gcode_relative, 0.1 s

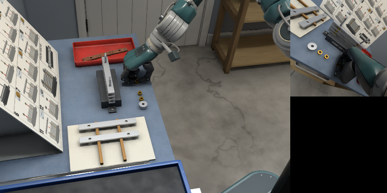R 350 -466 -3, 0 0 -100, 92 -39 0, 2, tips 18 34 106, 18 57 108, 6 44 72, -10 40 64, -21 39 58. Camera 825 211 782, -42 -56 -72, -82 57 5

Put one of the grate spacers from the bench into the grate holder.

G91 G1 X0.0 Y0.0 Z0.0 A0.0 B0.0 C0.0 S0.0
M100 (middle) 0.0 0.0 -1.0
M100 (ring) 0.0 -0.1 -1.0
M100 (little) 0.1 0.0 -1.3
